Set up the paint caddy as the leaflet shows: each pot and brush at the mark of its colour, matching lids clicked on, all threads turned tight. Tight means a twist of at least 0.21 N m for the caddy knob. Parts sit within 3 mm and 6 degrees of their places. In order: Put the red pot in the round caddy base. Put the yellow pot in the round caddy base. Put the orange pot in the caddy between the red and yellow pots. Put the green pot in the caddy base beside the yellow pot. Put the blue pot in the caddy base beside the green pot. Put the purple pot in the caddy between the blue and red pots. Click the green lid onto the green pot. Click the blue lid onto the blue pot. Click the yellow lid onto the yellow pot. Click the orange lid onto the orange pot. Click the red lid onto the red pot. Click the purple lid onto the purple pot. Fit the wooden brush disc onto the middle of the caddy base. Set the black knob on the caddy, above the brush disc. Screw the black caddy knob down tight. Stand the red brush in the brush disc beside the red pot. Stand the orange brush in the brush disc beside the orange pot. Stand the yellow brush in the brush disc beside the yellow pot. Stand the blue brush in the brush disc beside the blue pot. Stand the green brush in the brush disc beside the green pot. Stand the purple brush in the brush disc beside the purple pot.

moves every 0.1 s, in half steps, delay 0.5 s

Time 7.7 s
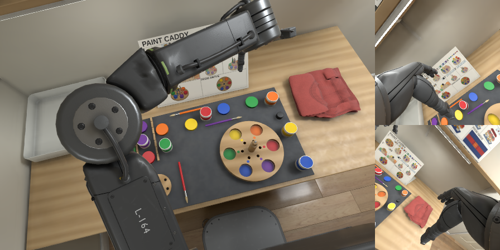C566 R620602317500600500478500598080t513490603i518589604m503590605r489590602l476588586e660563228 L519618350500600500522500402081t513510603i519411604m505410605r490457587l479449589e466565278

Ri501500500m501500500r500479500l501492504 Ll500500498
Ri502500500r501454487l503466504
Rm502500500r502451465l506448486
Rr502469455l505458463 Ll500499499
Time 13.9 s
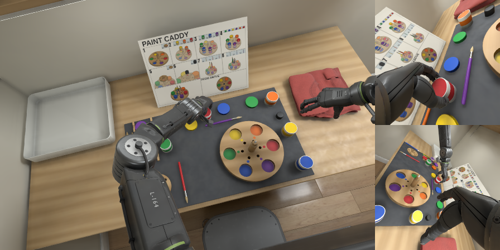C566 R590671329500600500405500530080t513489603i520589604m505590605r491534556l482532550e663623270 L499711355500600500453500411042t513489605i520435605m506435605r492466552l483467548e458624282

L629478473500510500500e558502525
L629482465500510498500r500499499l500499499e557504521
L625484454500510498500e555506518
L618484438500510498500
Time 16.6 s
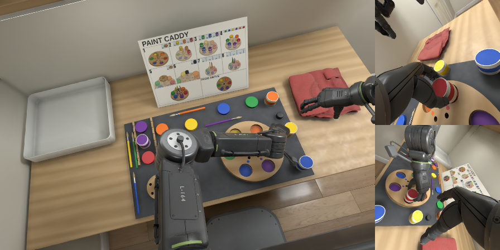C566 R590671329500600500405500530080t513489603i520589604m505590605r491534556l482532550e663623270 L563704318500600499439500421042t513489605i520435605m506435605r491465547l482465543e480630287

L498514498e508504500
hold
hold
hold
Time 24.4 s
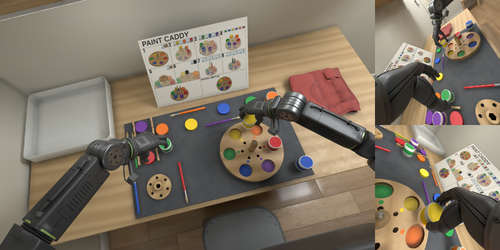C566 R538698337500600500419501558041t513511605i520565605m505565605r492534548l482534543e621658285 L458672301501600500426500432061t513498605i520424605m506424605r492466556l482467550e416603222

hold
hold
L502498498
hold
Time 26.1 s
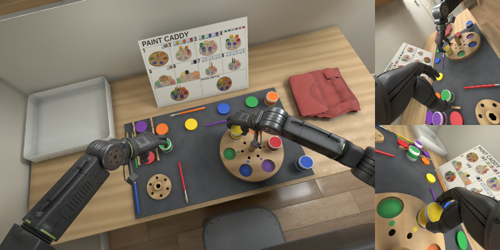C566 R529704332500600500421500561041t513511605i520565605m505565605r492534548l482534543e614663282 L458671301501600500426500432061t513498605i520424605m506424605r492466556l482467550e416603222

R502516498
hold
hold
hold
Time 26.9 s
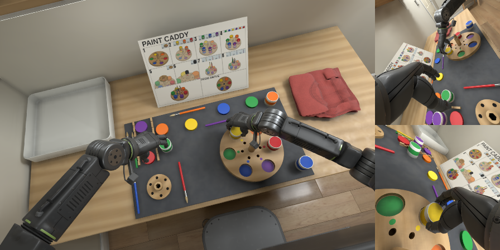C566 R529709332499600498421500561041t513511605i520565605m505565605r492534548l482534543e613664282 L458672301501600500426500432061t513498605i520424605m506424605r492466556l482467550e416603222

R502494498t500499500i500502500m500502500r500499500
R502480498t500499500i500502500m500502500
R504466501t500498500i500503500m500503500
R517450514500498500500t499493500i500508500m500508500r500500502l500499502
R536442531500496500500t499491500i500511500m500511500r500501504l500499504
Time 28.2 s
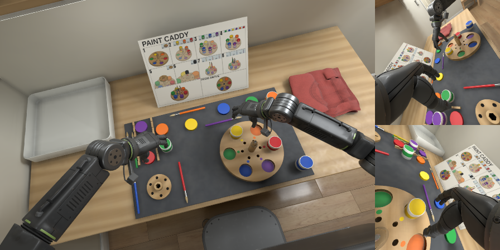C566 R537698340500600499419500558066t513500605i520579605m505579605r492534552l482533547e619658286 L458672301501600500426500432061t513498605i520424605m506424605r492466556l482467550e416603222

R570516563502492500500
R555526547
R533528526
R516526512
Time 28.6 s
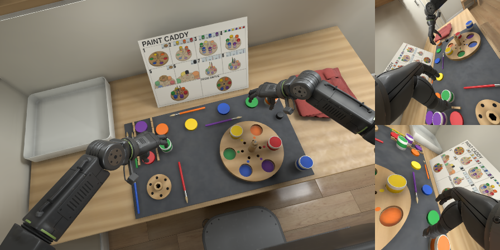C566 R555696356500600499414500551067t513499605i520579605m505579605r492534554l482533548e625651291 L458671301501600500426500432061t513498605i520424605m506424605r492466556l482467550e416603222

R506516501
R502508498
hold
hold
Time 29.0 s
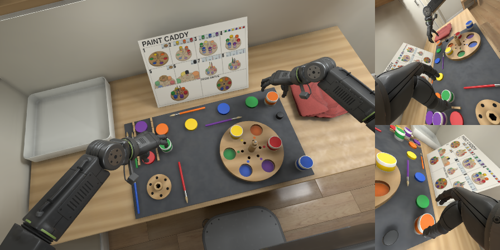C566 R568699368499600500412500547067t513499605i520579605m505579605r492534555l482533550e624647294 L458671301501600500426500432061t513498605i520424605m506424605r492466556l482467550e416603222

hold
hold
hold
R500498498
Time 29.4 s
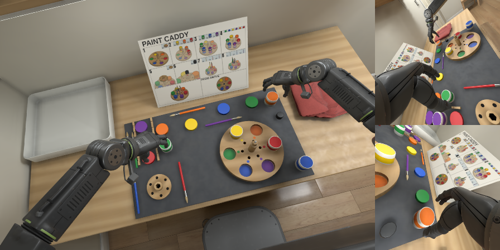C566 R570702370500600500412500547067t513499605i520579605m505579605r492534555l482533550e623648295 L458671301501600500426500432061t513498605i520424605m506424605r492466556l482467550e416603222

R498498498
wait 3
R501512496500498500500t500502500i500498500m500497500
R501526494t500504500i500495500m500495500
R501538494t500504500
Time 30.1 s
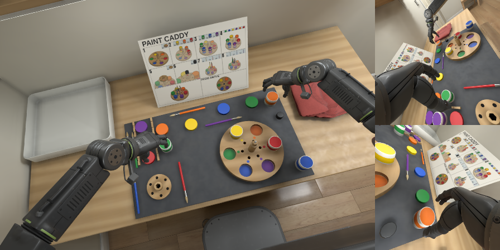C566 R569702370500600500412500547067t513499605i520579605m505579605r492534555l482533550e623648294 L458671301501600500426500432061t513498605i520424605m506424605r492466556l482467550e416603222

R501542496t500504500i500495500m500495500
R500536498t500504500i500495500m500495500
R500526498t500504500i500495500m500495500
Rt500504500i500495500m500495500
Rt500504500i500495500m500495500
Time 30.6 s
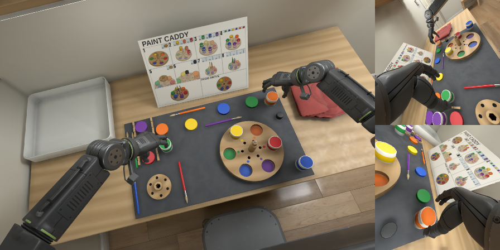C566 R569704369500600500411500546063t513501605i520577605m505576605r492534555l482533550e622648294 L458671301501600500426500432061t513498605i520424605m506424605r492466556l482467550e416603222

R500500498t500504500i500495500m500495500
Rt500504500i500495500m500495500
Rt500499500i500499500m500499500
Rt500507500i499497500m500497499
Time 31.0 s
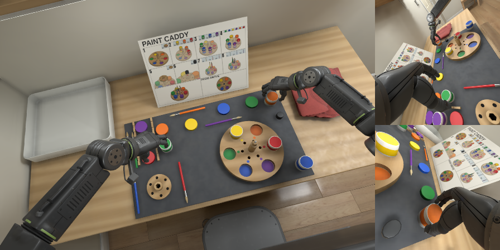C566 R569711369500600500411500546052t513506605i520570605m505570605r492534555l482533550e619650294 L458671301501600500426500432061t513498605i520424605m506424605r492466556l482467550e416603222

Rt501515498i499494499m500494498r500500498l500500498
Rt501520497i499492498m500492497
R502492498m500492498r500500497
R500478498t501519497i499490499m500489498l500500498
R495462487i499490499r500500498
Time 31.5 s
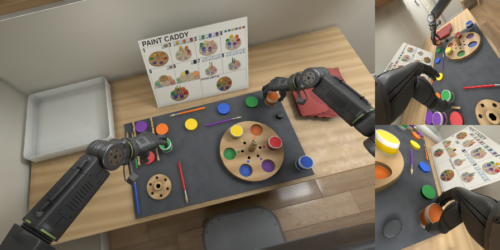C566 R569711369500600500411500546043t513509605i520565606m505565605r492534555l482533550e619651294 L458671301501600500426500432061t513498605i520424605m506424605r492466556l482467550e416603222

R485450468r500500498l501500498
R470448440
R455452416r500500498l500500498
R444460400
R440470390r499501498l500500498
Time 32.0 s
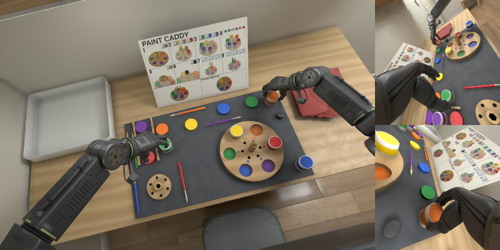C566 R569710369500600500411500546041t513511605i520564605m505565605r492534552l482533547e619650294 L458672301501600499426500432061t513498605i520424605m506424605r492466556l482467550e416603222

R442480393
R446490400
R453504416
R465518435r500501499l500501500e500516484
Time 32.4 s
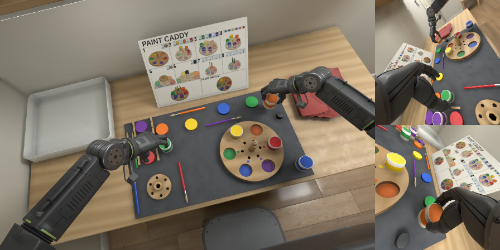C566 R563701359500600501411500546041t513510605i520564605m506565606r492534550l482533545e626650290 L458671301501600500426500432061t513498605i520424605m506424605r492466556l482467550e416603222

R479526458
R489528477
R496520491
R501510496
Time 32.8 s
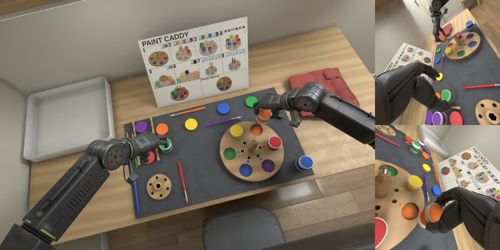C566 R554698342500600501411500546041t513510605i520564605m506564606r491535548l482533544e631653284 L458671301501600500426500432061t513498605i520424605m506424605r492466556l482467550e416603222

Rr500501499l500501499
hold
hold
R500504500
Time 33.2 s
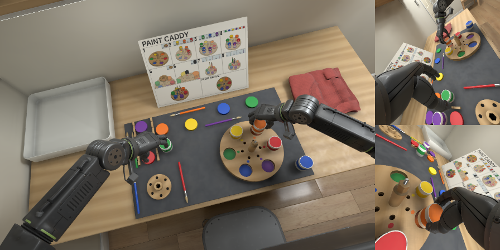C566 R550703335500600500411500546041t513510605i520564605m506564606r491535548l482534543e631655282 L458671301501600500426500432061t513498605i520424605m506424605r492466556l482467550e416603222

R498508500
R498512500
R500512498500500498500
R502514498
R502516498
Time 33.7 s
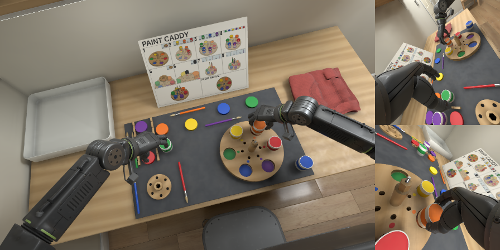C566 R550704335500600500411500546041t513510605i520564605m506564606r492536547l482535543e631656281 L458671301501600500426500432061t513498605i520424605m506424605r492466556l482467550e416603222

R500516498
R500516498
hold
hold
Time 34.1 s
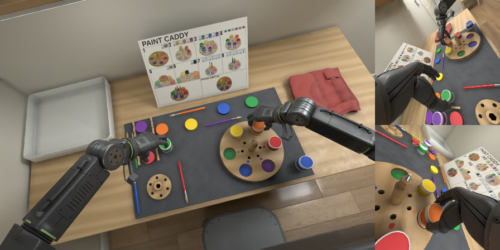C566 R549706335500600500411500546041t513510605i520564605m506564606r492536547l482535542e630656281 L458671301501600500426500432061t513498605i520424605m506424605r492466556l482467550e416603222

hold
Rt500515498i500493499m499492498 L502510509500498500500t500503500i500497500m500497500
Rt500505500i500498500m500497500 L500522518500494500500
R502498498t500499500i500501500m500501500 L500540535500488500500
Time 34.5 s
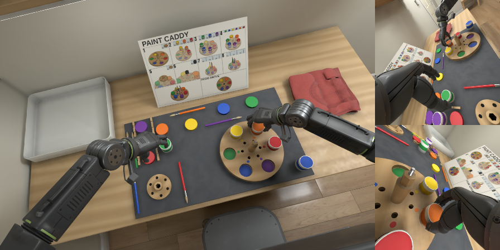C566 R549709335501600500411501546041t513510605i520564605m506564606r492536547l482535542e629657281 L458671301501600500426500432061t513498605i520424605m506424605r492466556l482467550e416603222

R502496498t500499500 L500554547500480500500e507502559
R502484498t500499500i500502500m500502500 L501572560502470502500
R504468499t500498500i500502500m500502500 L499584567502464502500
R517446498500498500500t500495500i500507500m500507500r500499501l500500501 L500588566502464500500e523534579
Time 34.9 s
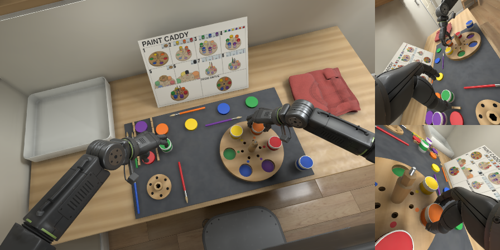C566 R549709335501600500411501546041t513510605i520564605m505564606r492536547l482535542e629657281 L458672302501600500427500432065t513499605i520422606m506422605r492466556l482467550e416603222

R534434495500496500500t500493500i500510500m500510500 L502584556502468500500
R566432490500492502500t500496500r500498505l500499503 L501574541502476500500
R595438486500488502500r500499504l501498505 L503562525502482500500
R616450483498484502500 L501546513
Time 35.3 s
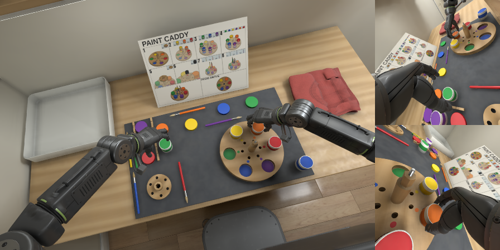C566 R549708335501600500411501546046t513508605i520566606m505567606r492536547l482535542e629657281 L458683311500600499436500423067t513501605i520421605m506421605r492466556l482467550e417604232

R625458483498482500500r500500502l500500501 L501532504
R618464483498484500500l500500501
R607468487498486500500r500500502
R591474487498490500500
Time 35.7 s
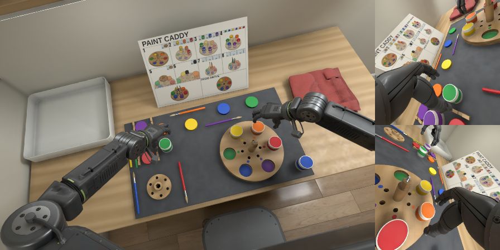C566 R556697334500600500410500544061t513502605i520576606m505576606r492534550l481534545e635653281 L458697320501600499451499413067t513501605i520421605m506421605r492466556l482467550e421609244

R576480490500492500500r500500502l500500501 L500500498
R555486492l500500501
R538490494
R521494497r500500501
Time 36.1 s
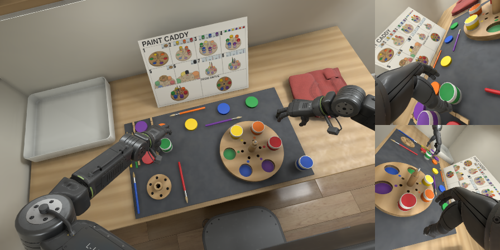C566 R576690332500600500406500535062t513502605i520576606m505577606r492534553l482533548e651641276 L458702321501600499453500411067t513501605i520421605m506421605r492466556l482467550e423613248

R509498498498500500500l501500501
hold
R500498498
hold
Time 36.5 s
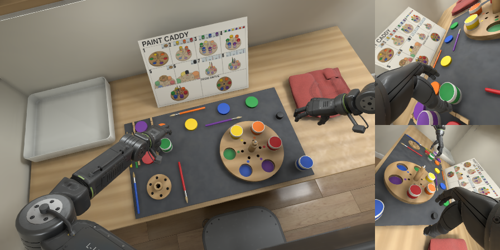C566 R589687330500600500405500531062t513502605i520576606m505577606r492534555l482533549e659631271 L458702321501600500453500411067t513501605i520421605m506421605r492466556l482467550e423613248

hold
L501512496t500496500i500504500m499505500
L501524496502500502500
L501538496i500504500m500505500
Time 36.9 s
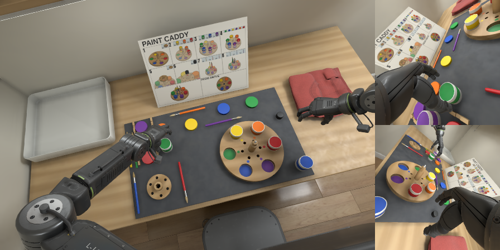C566 R590687330500600499405500531062t513502605i520576606m505577606r492534556l482533550e660629270 L458702321501600500453500411067t513501605i520421605m506421605r492466556l482467550e423613248

L498540498t499496500i500504500m500505500
L500536498i500504500m500505500
L500526498t500496500i500504500m500505500e507526504
Lt500497500i500505500m500505500e503518497
Lt500497500i500505500m500505500
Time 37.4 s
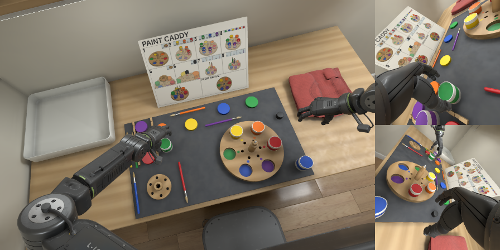C566 R590686330500600499405500531062t513502605i520576606m505577606r492534556l482533550e660629270 L458704321500600500453500411061t513498605i520424605m505425605r492466556l482467550e423614248

Lt500496500i500505500m500500499
L500500498i500505500m500498500
Lt500501500i500505500
Lt500498500i500502500m500502500
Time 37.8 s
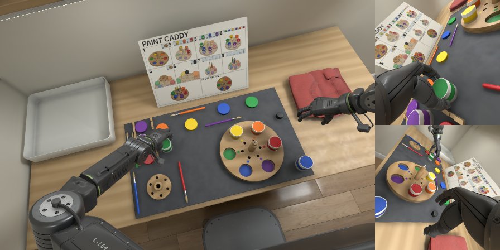C566 R590686330500600499405500531062t513502605i520576606m505577606r492534556l482533550e660629270 L458711321500600500453500411052t512494605i520429605m505431605r492466556l482467550e425617250

Lt500490499i499504499m500506499r500500498l501500499
Lt501482497i499507498m500509498l501500498
L500492498t501481497i499508498r500500497
L502478498t502481497i499511498m500509498l501500498
L517462496r500500498l500500498
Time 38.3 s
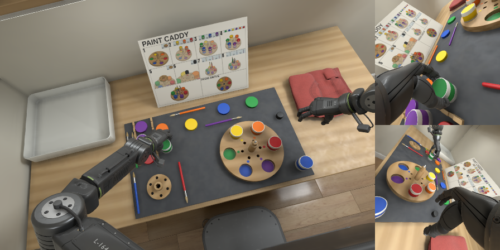C566 R590686330500600499405500531062t513502605i520576606m505577606r492534556l482533550e660629270 L458711321500600500453500411046t513492605i520435606m505432605r492466556l482467550e425619249

L541454491500502498500r500500498l500500498
L573454485500504500500r500500498l500500498
L598458483500508500500
L615466480500510500500t501481497r500500498l500499498
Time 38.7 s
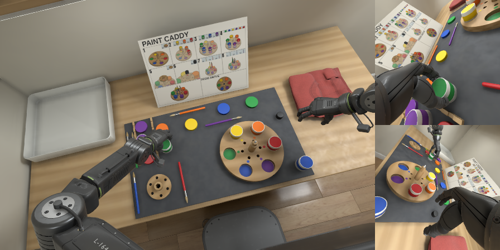C566 R590686330500600499405500531062t513502605i520576606m505577606r492534556l482533550e660629270 L458711321500600500453500411042t512489604i520435605m505435605r492466554l482467548e425619249

L626474479500510500500
L630478478500510498500
L630482478502512498500r500499498l500499499e530530539
L630484476502512498500e537530547
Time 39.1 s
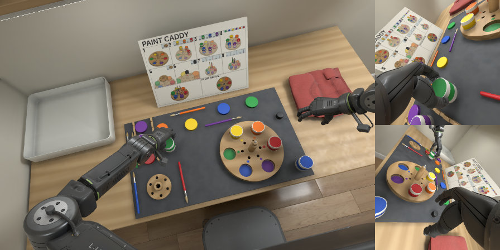C566 R590686330500600499405500531062t513502605i520576606m505577606r492534556l482533550e660629270 L463705320500600500453500412041t513489604i520436605m505435605r492466551l482467546e423617247

L628488475500512500500
L624490478500510500500
L613498478500508498500
L594508482500506498500r500499499
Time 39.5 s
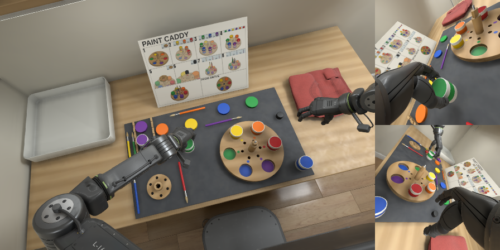C566 R590686330500600499405500531062t513502605i520576606m505577606r492534556l482533550e660629270 L484700317499600500448499415041t513489604i520436605m505435605r492466549l482466544e426622249

L571520485500506498500
L547526490
L524526493
L509520496
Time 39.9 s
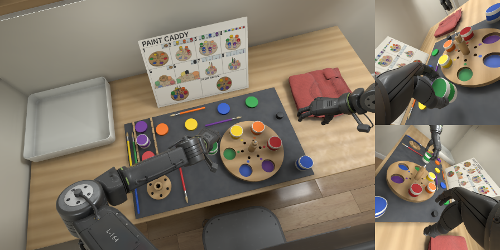C566 R590686330500600499405500531062t513502605i520576606m505577606r492534556l482533550e660629270 L506698313499600500442500419041t513489604i520436605m505435605r492466548l482465543e433627258

hold
hold
L498500498
hold
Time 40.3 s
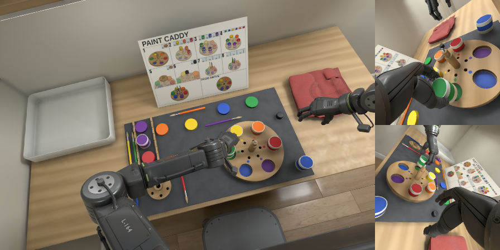C566 R591686330500600499405500531062t513502605i520576606m505577606r492534556l482533550e660629270 L520701311500600500439500421041t513489604i520436605m505435605r492465547l482465543e440634263

hold
hold
hold
L497498497
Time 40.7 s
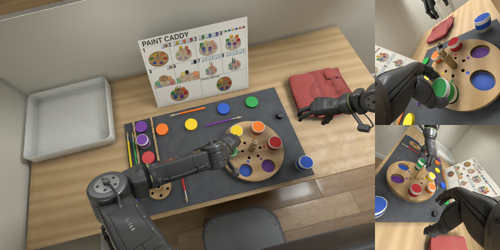C566 R591686330500600499405500531062t513502605i520576606m505577606r492534556l482533550e660629270 L521704311500600500439500421041t513489604i520436605m505435605r492465547l482465543e441636263

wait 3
L500502500499500504500
L500504500498500508500
L500508500
L500510498
L500514498
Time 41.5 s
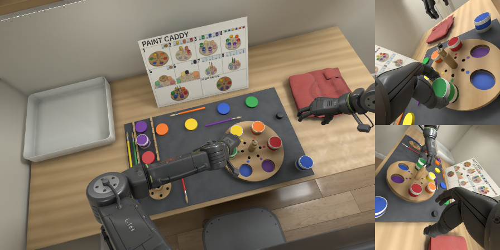C566 R591686330500600499405500531062t513502605i520576606m505577606r492534556l482533550e660629270 L521704311500600500439500421041t513489604i520436605m505435605r492465547l482465543e441636263

L498516498
L498518498e505504503
L498516498
hold
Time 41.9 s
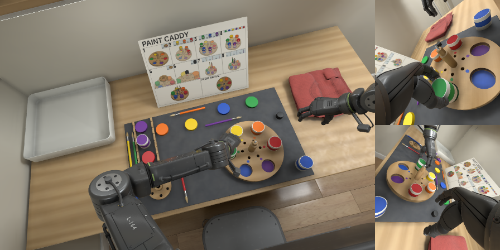C566 R591687330500600499405500531062t513502605i520576606m505577606r492534556l482533550e660629270 L521705311497600499439498421041t513489604i520436605m505435605r492465547l482465543e442636264

L498504498
hold
hold
hold
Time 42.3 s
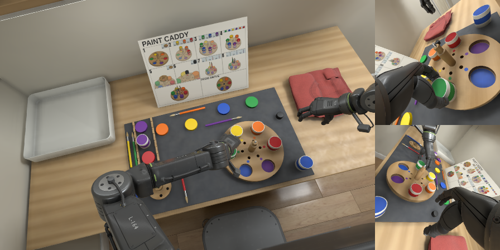C566 R591687330500600499405500531062t513502605i520576606m505577606r492534556l482533550e660629270 L521708311497600499439498421041t513489604i520436605m505435605r492465547l482465543e443637264

R497502485500498500500t500498500i500503500m500502500 L498498498t501490499i499505499m500505499
R497508469500496500500 L498496498t500499500i500500501m500501500
R496514446500492500500t500498500 Lt500501500i500499500m500499500
R496518427500490500500 L498492498t500501500i500499500m500498500
R494526407500486500500 L498482498t500502500i500498500m500498500
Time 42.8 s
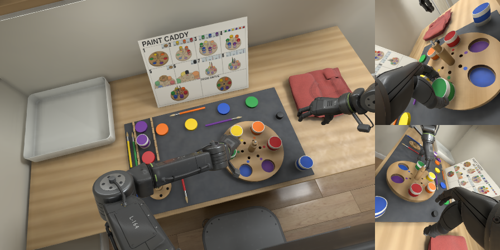C566 R591686330500600499405500531062t513502605i520576606m505577606r492534556l482533550e660629270 L521709311497600499439498421041t513489604i520436605m505435605r492465547l482465543e444638264

R493532394500482500500 L497466497t500502500i500497500m500497500
R492536396500482500500 L483446494t500507500i500491500m500492500r500500502l500500501
R492538406500484500500 L463430492500502500500t500506500m500492500r500501503l500502505
R494542427498488500500 L433426489500506500500t500504500r500501506
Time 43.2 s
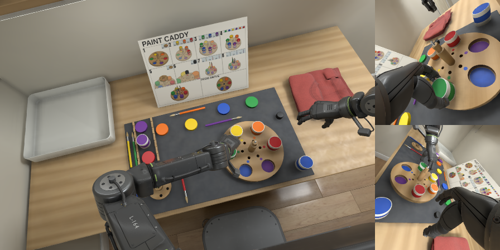C566 R590688326500600499404500529066t513500605i520579606m505578606r492534556l482533550e662628268 L521709311497600499439498421044t513491605i521434606m505434605r492465547l482465543e443638264

R495542450498490500500 L405428485500508498500t500501500i499498500l500500502e427420451
R496538470 L387434481500510498500l501500501
R499528485 L378438477498510498500r500500502l501500501
R499516494 L374444476498512498500
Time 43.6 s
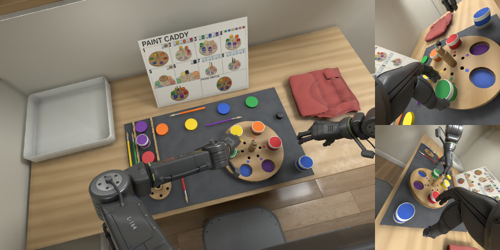C566 R589693310500600500402500520066t513499605i520579606m505579606r492534556l482533550e665622263 L520704311497600500439498421052t513494605i521430605m505429605r492465547l482465543e442635264

L372446478498512498500r500500502l500500501
L372446478500510498500l500500502
L374448478500510498500
L382452480500510498500
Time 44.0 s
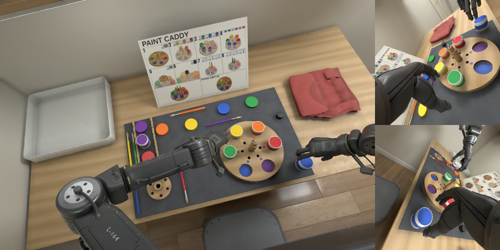C566 R589700300500600499401500514066t513499605i520579606m505579606r492534556l482533550e666623261 L506692309497600500436499423061t513498605i520424605m505424605r492466553l482467547e430623257

L393456482498508498500
L409462484498506498500
L425468487500504500500
L445478490500504500500
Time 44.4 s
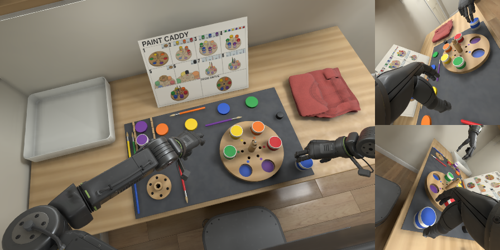C566 R589703299500600499401500513066t513499605i520579606m505579606r492534556l482533550e666624261 L485682305499600500431499428061t513498605i520424605m505424605r492466555l482467549e420611240

R500500498 L463486492
L480492496
hold
hold
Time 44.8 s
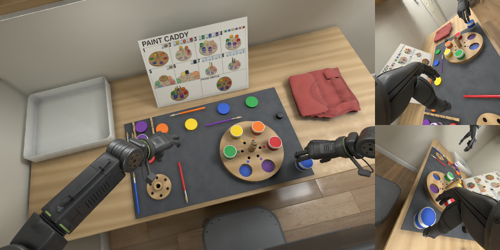C566 R589703299500600499401501513066t513499605i520579606m505579606r492534556l482533550e665625261 L466675302500600500427500431061t513498605i520424605m505424605r492466555l482467550e416606226

L500498498
hold
L500498498
hold
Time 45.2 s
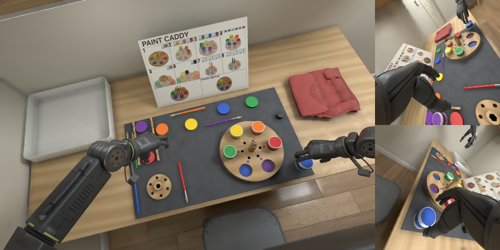C566 R589703299500600499401501513066t513499605i520579606m505579606r492534556l482533550e665625261 L459672301500600500426500433061t513498605i520424605m505424605r492466555l482467550e416605221

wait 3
R500510498502500500500t500504500i500496500m500496500
R500524498
R500538498t500504500i500496500m500496500
R500542498t500504500i500496500m500495500
R500536498t500504500i500496500m500495500
R500526498t500504500i500496500m500495500
